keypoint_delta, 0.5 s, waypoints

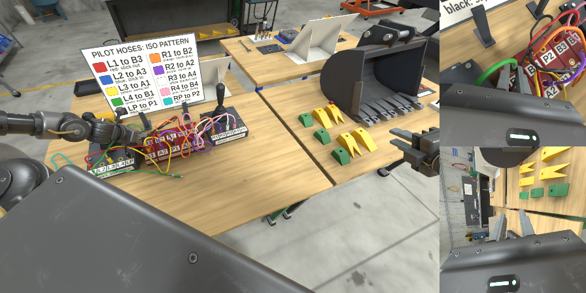R 521 388 327, 4 44 90, 42 81 -41, 27. L -356 598 522, 27 75 60, 91 0 -42, 13. Base. Head 25 53. Camera 693, 0 80 60, 100 0 0

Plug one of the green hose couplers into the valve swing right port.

R500500500 L502510500488499509512498498 B500500500 E500500
